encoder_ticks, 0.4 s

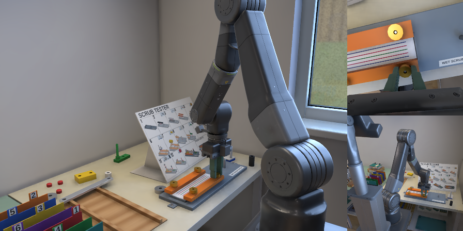R joints 22 36 111 0 34 166, 379 -201 50, 0 0 -100, -13 -99 0, 24. Torso joints 442. Base. Camera -115 690 508, 59 -77 -24, -80 -61 -1
2299,2454,3306,2046,2430,3932,24,442,0,0,2048

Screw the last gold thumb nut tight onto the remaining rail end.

2299,2453,3305,2046,2432,3941,33,442,0,0,2048
